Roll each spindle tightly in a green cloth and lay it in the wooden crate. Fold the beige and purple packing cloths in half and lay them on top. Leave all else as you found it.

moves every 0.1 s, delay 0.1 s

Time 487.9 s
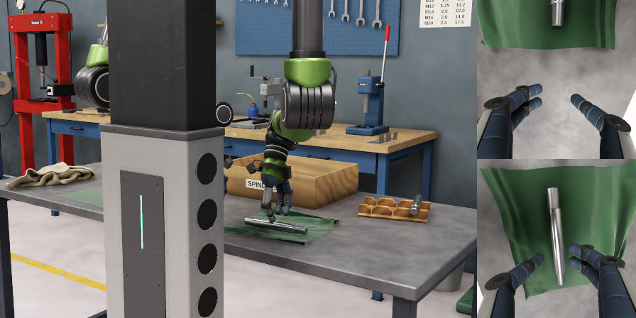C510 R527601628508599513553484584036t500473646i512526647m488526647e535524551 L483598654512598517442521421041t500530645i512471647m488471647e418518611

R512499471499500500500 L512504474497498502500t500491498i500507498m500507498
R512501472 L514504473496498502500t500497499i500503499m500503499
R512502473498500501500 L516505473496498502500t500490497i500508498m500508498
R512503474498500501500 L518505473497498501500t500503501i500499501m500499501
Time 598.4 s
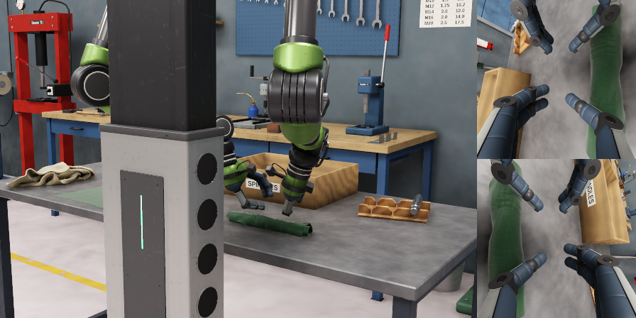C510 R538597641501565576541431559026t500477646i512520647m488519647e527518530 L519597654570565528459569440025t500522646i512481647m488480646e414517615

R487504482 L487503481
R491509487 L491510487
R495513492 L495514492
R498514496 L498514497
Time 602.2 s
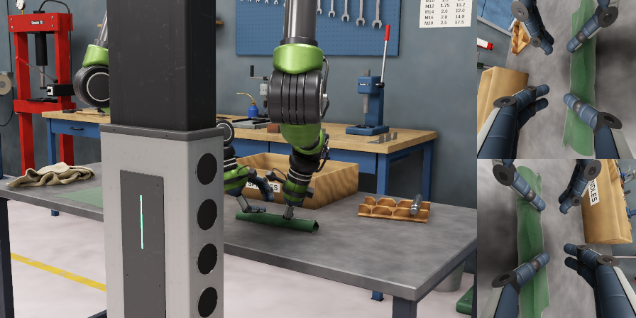C510 R538601641501565576541430559020t500482645i512520647m488519647e528519532 L519601654571565528460570441021t500518645i512481647m488480646e415518616

R508504511t500495501 L507504511t500504501
R510504514t500494501 L510504515t500505501
R512505516t500493501 L512504517t500506502
R512505517t500492502 L512505518t500507502
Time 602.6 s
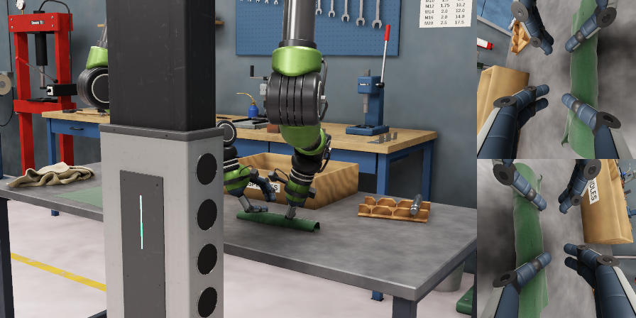C510 R540601644501565576541430559019t500484644i512520647m488519647e528520535 L521601657571565528459569441019t500517644i512481647m488480646e418519616

R512505517t500492502 L512504518t500508502
R512505516t500491502 L512504517t500508502
R512504516t500491502 L512504517
R511504515t500491502 L511504515t500507502
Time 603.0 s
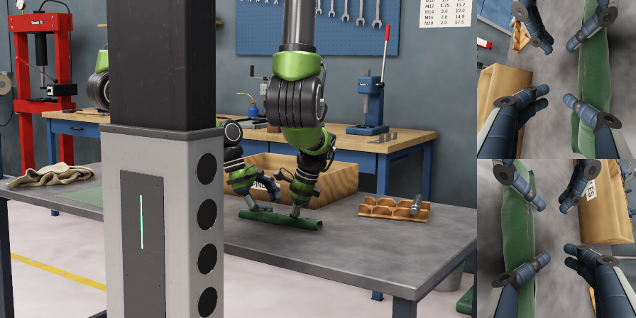C510 R544602650501565576541431560020t500482645i512520647m488519647e528521542 L525602663571565527459569440022t500520645i512481647m488480646e424521617

R509504512t500492502 L508503513
R507504508 L506503508
Lt500503500
Rt500496501 L501503502
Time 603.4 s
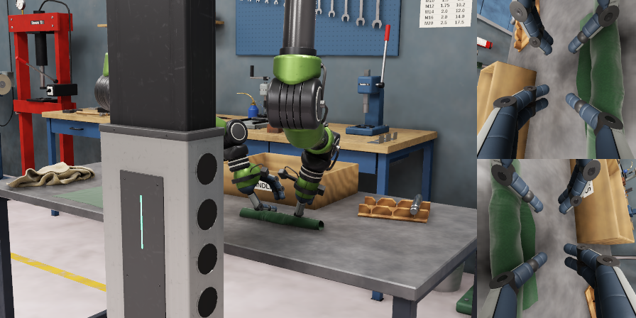C510 R547602654501566575541431560025t500477646i512520647m488519647e529523547 L528602667570566527459569440025t500523646i512481647m488480646e429522619

Rt500497501 Lt500502500
Rt500498500 Lt500501500
hold
R500503499t500499500 L499501500
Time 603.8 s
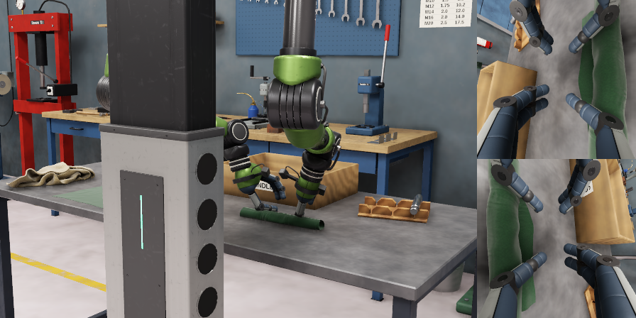C510 R547602655501566575541431560025t500477646i512520647m488519647e529523547 L529602668570566527459569440025t500523646i512481647m488480646e429522619

R500498499 L499497500t500501500
R500492499t500499500 L499491499t500501500
R498486497 L498485497t500499500
R496481494t500501500 L496480494
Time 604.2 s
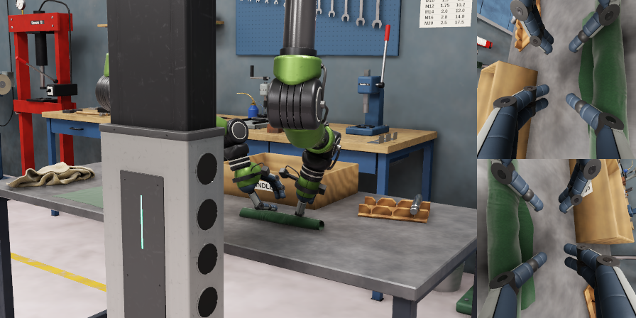C510 R548601655501566575541431560026t500477646i512520647m488519647e529523547 L528601668570566528459569440025t500523646i512481647m488480646e429522619

R491483488t500502499 L492483488t500498500
R488489482t500503499 L488490482
R486497480 L486497480
R486504480t500501500 L486503480
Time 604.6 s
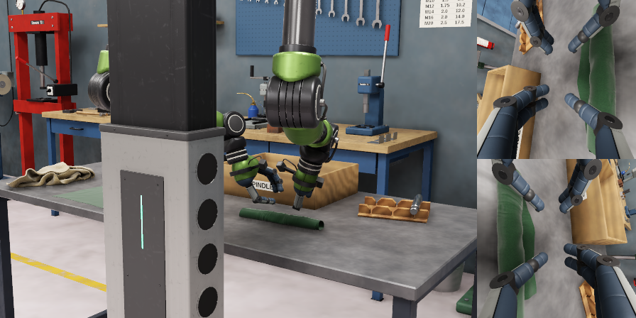C510 R545596651501565576541431559024t500479645i512520647m488519647e528522542 L526596664570565528459569440023t500521646i512481647m488480646e424521617

R490509486 L490509486
R494514491 L494514491
R498514496 L498514497
R500512499 L500512499
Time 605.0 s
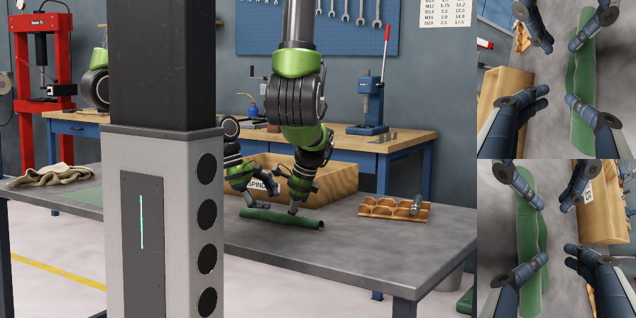C510 R542599646501565576541430559023t500479645i512520647m488519647e527520537 L523599659571565528459569441023t500521646i512481647m488480646e420520616

R502507502 L502507502
R503505505 L503505505t500502500
R506503509t500496501 L506504510
R509503514t500494502 L509503514t500505501
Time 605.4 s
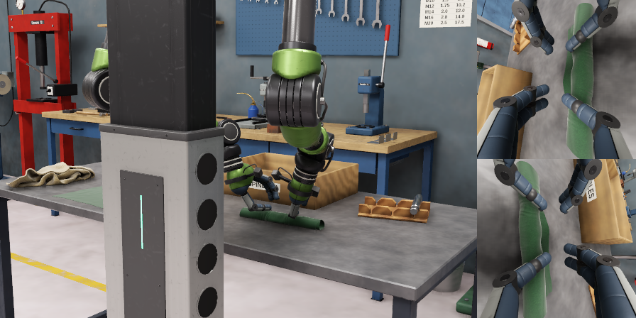C510 R542601647501565576541430559019t500484644i512520647m488519647e528520538 L523601660571565528460570441019t500516644i512481647m488480646e421520617

R512504517t500493502 L511504517t500506502
R513504518t500492502 L512504518t500507502
R513505518 L512504518t500508502
R512505517t500491503 L512504518
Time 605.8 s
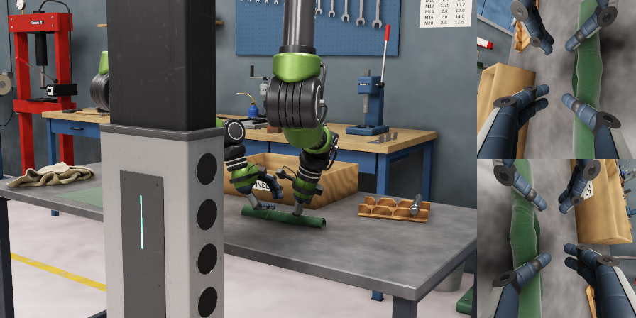C510 R546601652501565576541431559019t500483644i512520647m488519647e528522543 L527601665571565528460569440019t500517644i512481647m488480646e426521618

R513505517t500490503 L512504517t500509502
R512504517 L512504517t500509502
R510504514t500490502 L510504515t500509502
R508504511 L507503512t500508502
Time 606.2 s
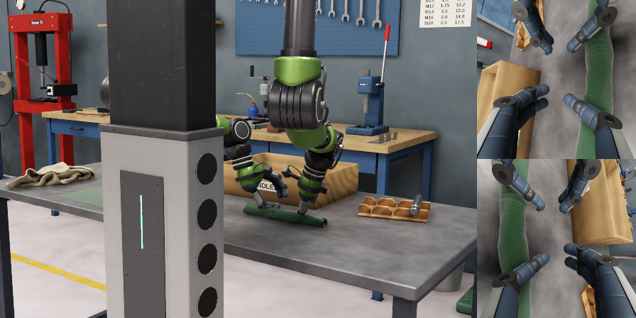C510 R549602658501566576541431560022t500481646i512520647m488519647e530523550 L530602670571565527459569440022t500519645i512481647m488480646e432523620

L504503507t500507502
hold
Rt500496500 Lt500504501
Lt500502500
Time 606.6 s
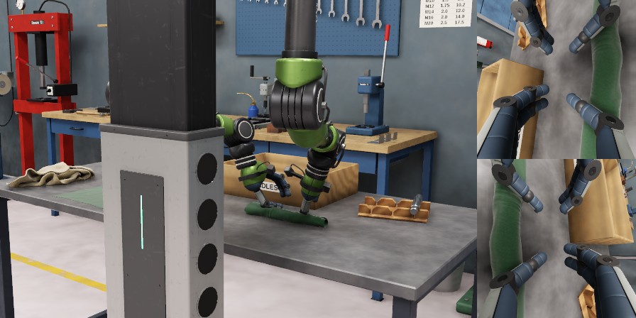C510 R551602661501566575541431560026t500477646i512520647m488519647e531524553 L533602673570566527459569440026t500524647i512481647m488480646e435523622

Rt500497500
Lt500501500
Rt500497500 Lt500501500
Lt500501500
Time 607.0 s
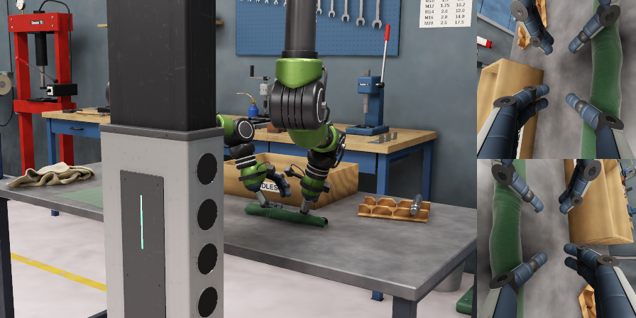C510 R551602661501566575541431560025t500477646i512520647m488519647e531524553 L533602673570566527459569440025t500523646i512481647m488480646e435523622

R500503499t500498500 L499502499t500501500
R500501499 L499500499t500501500
R500498500 L500497500t500501500
R501494500 L500493501
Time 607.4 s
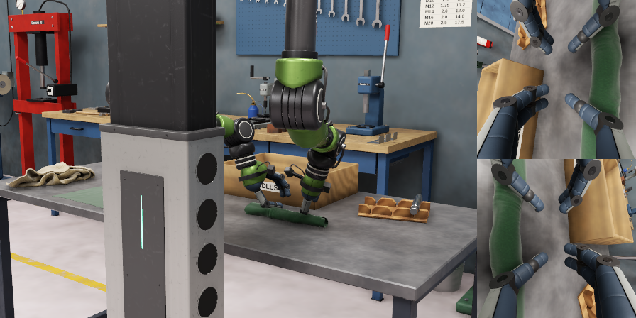C510 R551602661501566575541431560024t500478645i512520647m488519647e531524553 L533602673570566527459569440024t500522646i512481647m488480646e435523622

R501489500t500498501 L500489501t500500501
R501485500 L500485500t500499500
R500483500t500502500 L500483500
R499485499t500503500 L500485499t500499499
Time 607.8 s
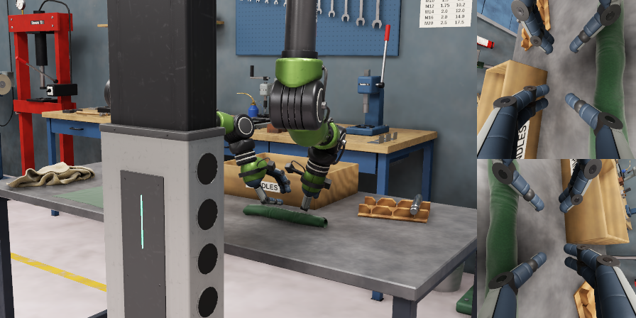C510 R552599661501565576541431560026t500476646i512520647m488519647e530524552 L533598674570565528459569440024t500522646i512481647m488480646e434523621

R499489499t500503499 L500488499
R499493499 Lt500499500
hold
R500499500 L499499500
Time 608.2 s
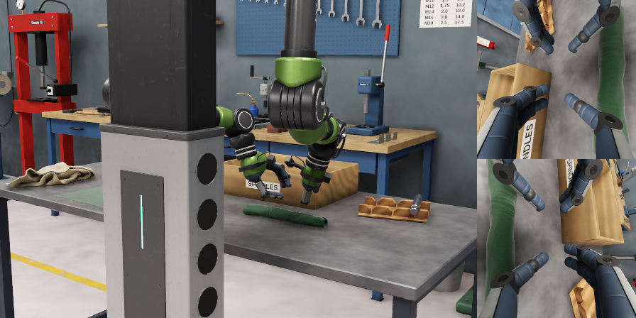C510 R552595661501565576541430559023t500479645i512520647m488519647e530523551 L533595674571565528459569441023t500521645i512481647m488480646e433523621

hold
hold
R500499498t500499500i500501500m500501500
R501499493498502500500t500490500i500509500m500510500 L495498498500499501500
R503498486495504501500i500510500 L489495498499497503500
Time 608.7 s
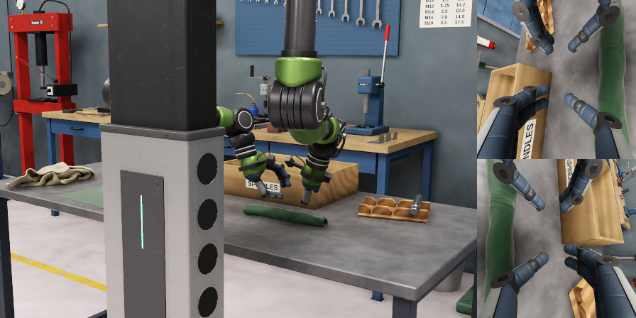C510 R552595661501565576541430559023t500479645i512520647m488520647e530523551 L533595674571565528459569441023t500520646i512481647m488480646e433523621

R506497477492507502500m500509500 L480491497499495505500
R509497469489509502500t500496500 L473488496498493507500
R511496461487511502500 L467485495498491508500
R512496456485512502500 L463484495497489509500
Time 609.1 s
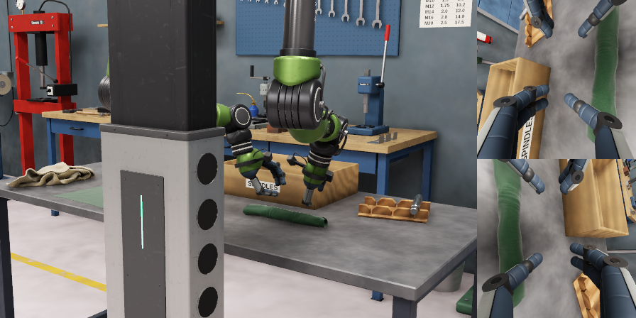C510 R554594655504571571545436562042t500470645i512529647m488529647e529523548 L528593673566569530459567438023t500520646i512481647m488480646e430522618

R513495453484513503500 L462483495497489510500
R514495453483513503500 L461483496497489510500
R513496451484511502500 L463483497498491510500
R513497450485507500500 L465484499499494510500
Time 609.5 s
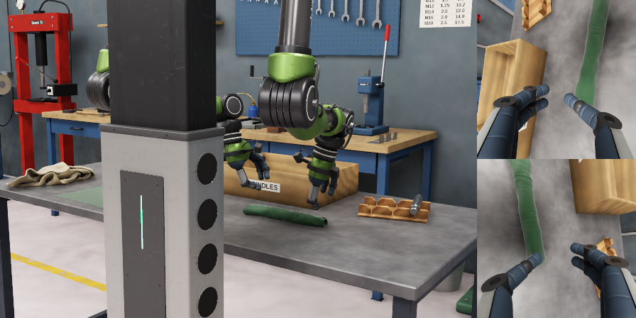C510 R558593642510580559555446564044t500469645i512530647m488530647e525522544 L517588672556575534460561432023t500520646i512481647m488480646e424520614

R511499448487504500500 L468485500501497509500
R511499448488501499500 L470485501501499509500
R510499446488500499500 L471485502501500509500
R510499446488499499500 L472485502501500509500
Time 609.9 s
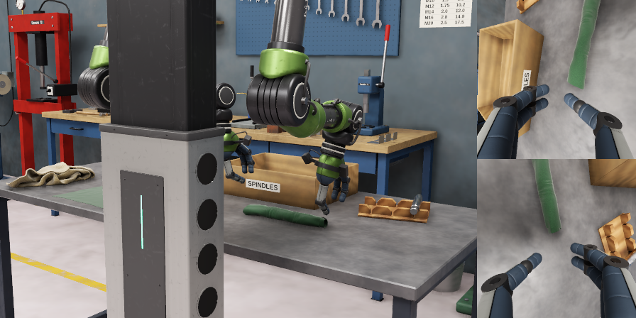C510 R562593623514590542560459568044t500469645i512530647m488530647e519520540 L504583672545581537458556429023t500520646i512481647m488480646e421518609

R510499447488499499500 L472486502501500509500
R509500447488499499500 L472486502501500509500
R509500451489499499500 L474487503501501508500
R508500454489500499500 L475488502501501508500
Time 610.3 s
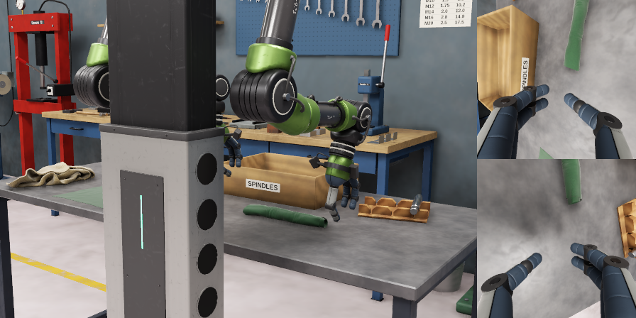C510 R566593606514594531559467574044t500469645i512530647m488530647e512518539 L495578673537585538452552429023t500520646i512481647m488480646e420517606

R507500463491500499500 L480490502501500506500
R506500471493500499500 L485493501501500505500
R503500483 L491495501
R502500491
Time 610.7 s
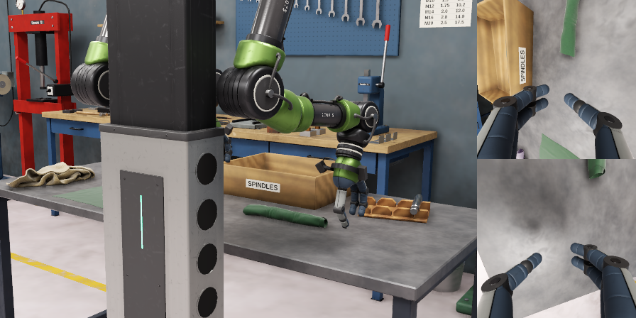C510 R568593592514597521559474577044t500469645i512530647m488530647e506517540 L488574673530587538448549430023t500520646i512481647m488480646e419516603

hold
hold
hold
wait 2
B501502500
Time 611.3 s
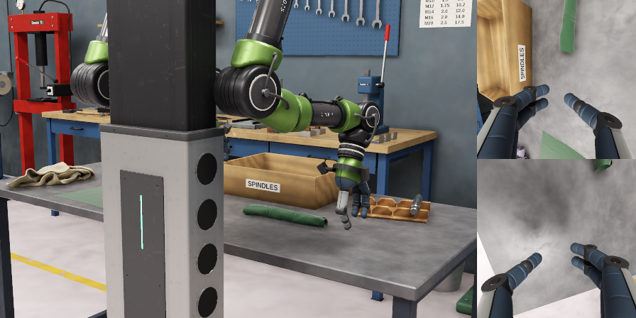C510 R569593590515597519558476577044t500469645i512530647m488530647e505516540 L487574673529588538447548430023t500520646i512481647m488480646e419516603

B505510500
B510521500
B515533499
B520543499
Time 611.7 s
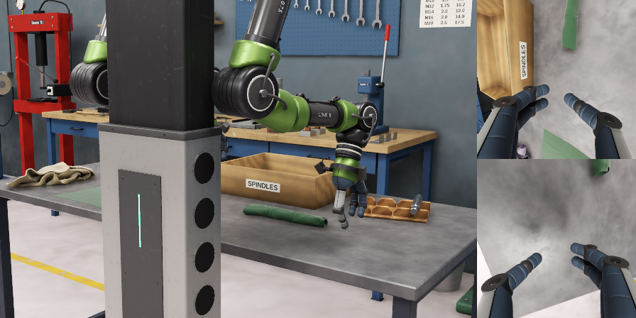C510 R567593594515597520559475577044t500469645i512530647m488530647e503516544 L485573677529587539447549431023t500520646i512481647m488480646e417516606

B524552499
B527558499
B528561499
B529562499
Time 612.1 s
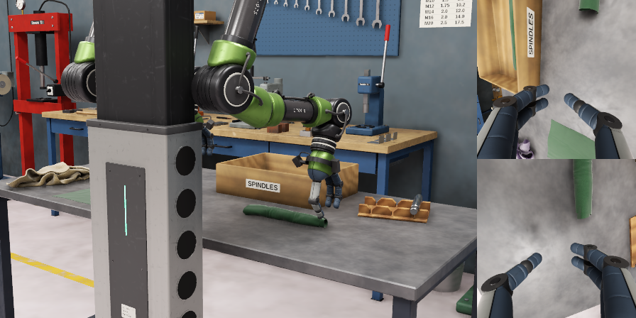C510 R556593613515597519559475577044t500469645i512530647m488530647e492516563 L474574696529587538447548430023t500520646i512481647m488480646e407516626

B529561499
B528559499
B525554499
B521547499
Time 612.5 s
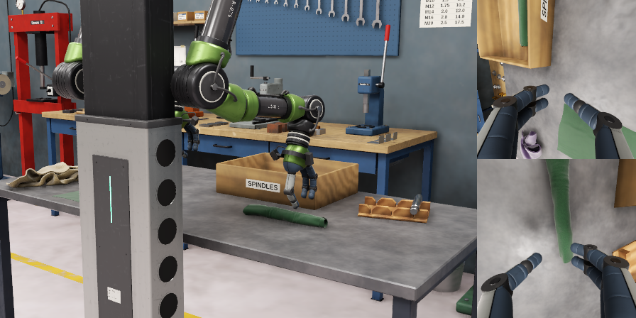C510 R542593640515597519559476577044t500469645i512530647m488530647e479516588 L460574724530588538447548430023t500520646i512481647m488480646e394516651

B517538499
B513528500
B508516500
hold
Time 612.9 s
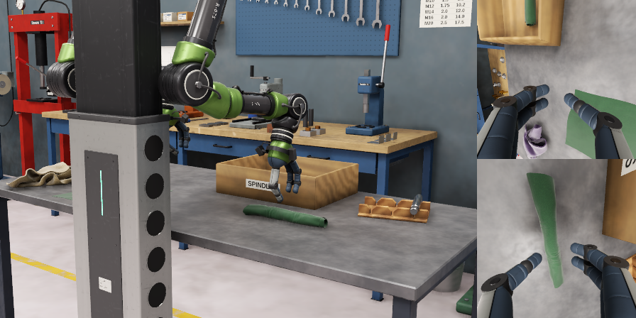C510 R534593655515597519559476577044t500469645i512530647m488530647e471516604 L452574739530588538447548430023t500520646i512481647m488480646e385516667

hold
hold
hold
hold
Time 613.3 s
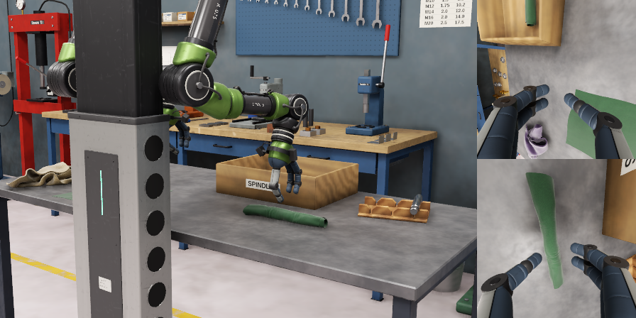C510 R535593654515597519559476577044t500469645i512530647m488530647e470516605 L453574738530587538447548431023t500520646i512481647m488480646e385516668

hold
hold
hold
hold
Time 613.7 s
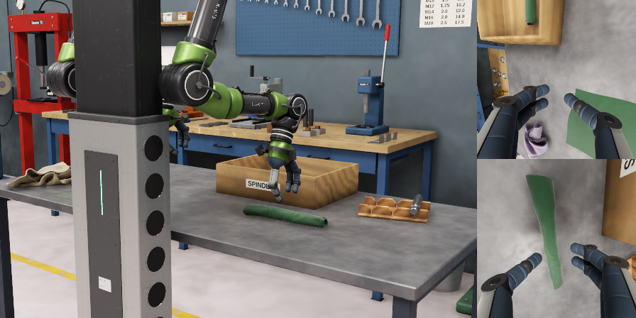C510 R534593655515597519559476577044t500469645i512530647m488530647e470516605 L453574739530588538447548431023t500520646i512481647m488480646e385516668

hold
R500501499 L500501499
R500507500e500507500 L500507500e500507500
R500513500e500514500 L500514500e500514500
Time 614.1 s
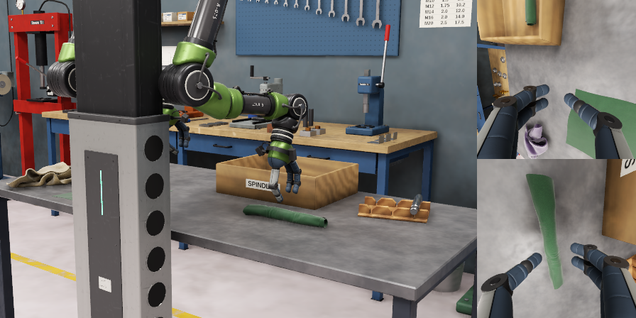C510 R534593654515597519559476577044t500469645i512530647m488530647e470516605 L453574738530587538447548431023t500520646i512481647m488480646e385516668

R500518500e500519500 L500518500e500519500
R500514500e500516500 L500514500e500516500
hold
hold
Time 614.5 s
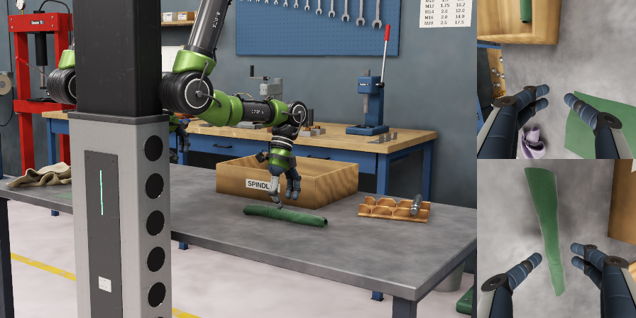C510 R534597654515597519559476577044t500469645i512530647m488530647e470521605 L453579738530588538447548431023t500520646i512481647m488480646e385521668

hold
hold
R502504500499497501500
R505508499498495502500
R505513499496495503500
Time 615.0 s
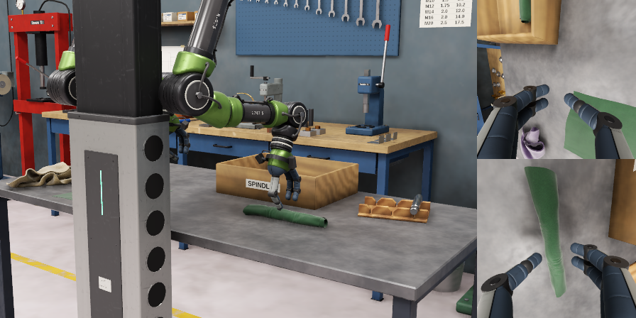C510 R534598654515597519559476577044t500469645i512530647m488530647e470522605 L453579738530588538447548431023t500520646i512481647m488480646e385522668

R503516500495497504500
R501518500494499504500
R501519501495500503500
R500517500
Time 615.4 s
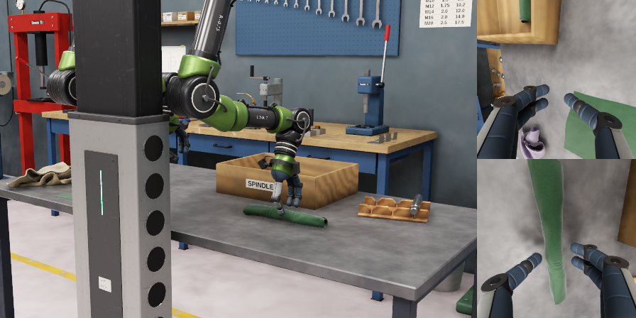C510 R535603654510598515556482581044t500469645i512530647m488530647e474524608 L453579738530588538447548431023t500520646i512481647m488480646e385522668

R500513500498500501500
R500509500499500501500
R500505500
hold
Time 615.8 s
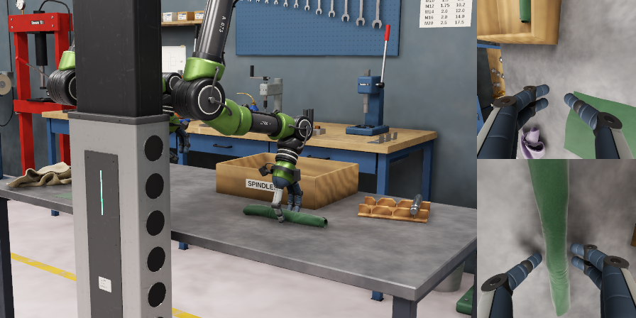C510 R535608654508599512556486581044t500469645i512530647m488530647e477525610 L453579738530588538447548431023t500520646i512481647m488480646e385522668

hold
hold
Rt500504501i500495500m500494500
hold
R500502500i500495500
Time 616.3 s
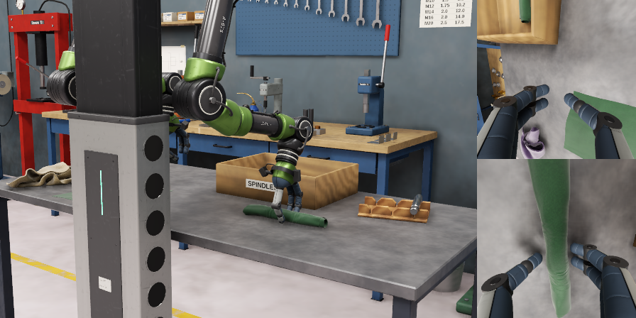C510 R535608654508599511557487581040t500470645i512528647m488528647e477525610 L453579738530588538447548431023t500520646i512481647m488480646e385522668

Rt500505500i500495500m500494500
Rt500505500i500495500m500494500
Rt500505500i500495500m500494500
Rt500505500i500495500m500494500
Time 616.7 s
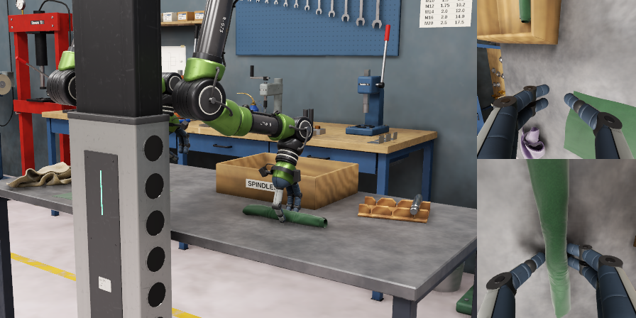C510 R535608654508599511556486581030t500475645i512522647m488522647e477525610 L453579738530587538447548431023t500520646i512481647m488480646e385522668

Rt500505500i500495500m500494499
Rt500505500i500494500m500493499
Rt500505500m500493499
Rt500501500i500493499m500496499
Rt500508497i500492497m500492497
Rt500520492i500483494m500483494
